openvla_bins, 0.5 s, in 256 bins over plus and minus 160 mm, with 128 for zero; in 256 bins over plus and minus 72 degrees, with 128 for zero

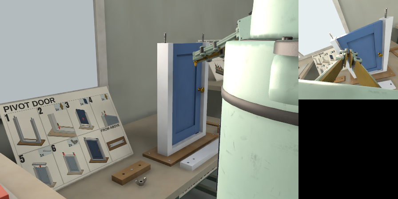R 180 -154 921, -76 21 61, 65 32 69, 6. Base. Camera 455, -1 -97 -23

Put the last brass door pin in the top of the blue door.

119 77 117 161 111 126 0 128 128 128
